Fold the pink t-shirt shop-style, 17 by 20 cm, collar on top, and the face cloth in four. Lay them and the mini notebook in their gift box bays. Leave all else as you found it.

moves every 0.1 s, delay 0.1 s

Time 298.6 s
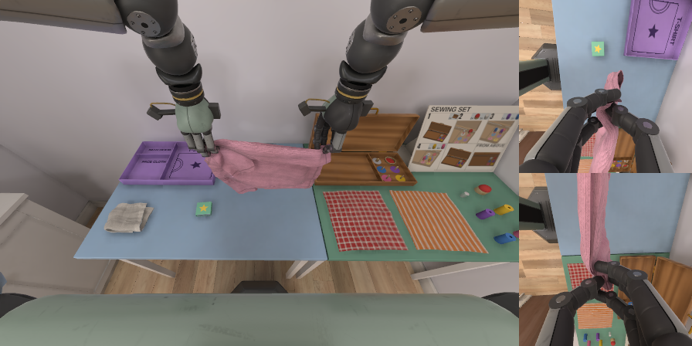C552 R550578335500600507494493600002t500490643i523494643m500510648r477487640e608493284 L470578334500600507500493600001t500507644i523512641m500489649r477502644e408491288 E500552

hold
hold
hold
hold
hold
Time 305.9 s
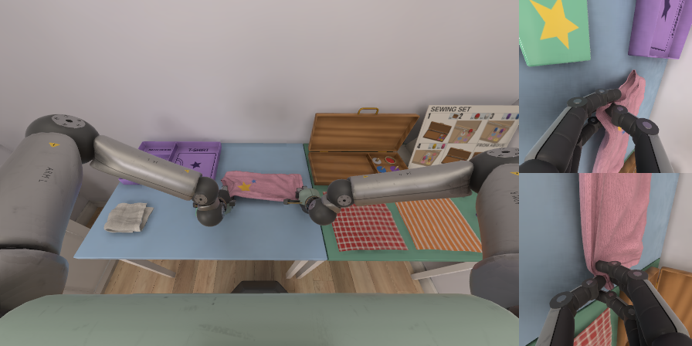C552 R550655342501574567493433574001t500492642i523495643m500511649r477487640e620561297 L470655341501575567500433575000t500506643i523512640m500489649r477502644e410553313 E500552

L500499499500500500500
hold
hold
R499495503499499500500 L499495503499500500500
R500490508497500500500 L499491508497500500500
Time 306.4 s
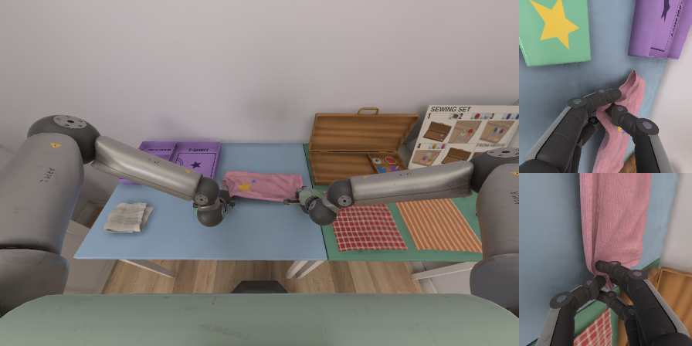C552 R550655342500575567493434575001t500492642i523495643m500511649r477487640e621561297 L470655341500575567500433575000t500506643i523512640m500489649r477502644e410553313 E500552

R500486514494500500500 L500486513494500500500
R500483517493500500500 L500483517493500500500r500507496
R500479520492500500500 L500479520492500500500
R500478520490500500500 L500478520491500500500
R500476521490500500500 L499476521490499500500
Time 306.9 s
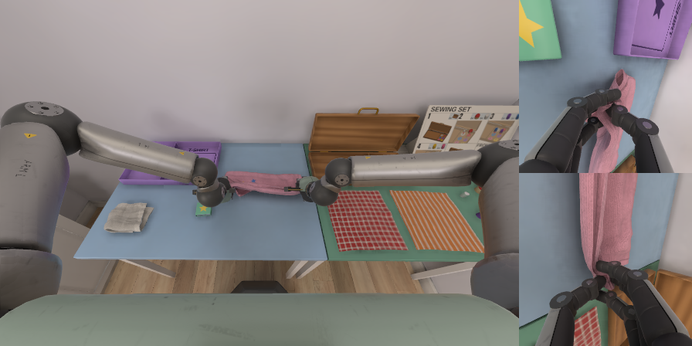C552 R550647349500581559493441581001t500492642i523495643m500511649r477487640e619557299 L470648349500581558500442581000t500506643i523512640m500489649r477502644e408545312 E500552

R500476521490500500500 L499476521490500500500
R500476520490500499500 L500475520490500500500
R499475521490500499500 L500475520490500500500
R499476521490500500500 L499477520490500500500e507484501
R500477522490500500500 L499478522490500500500e512485503
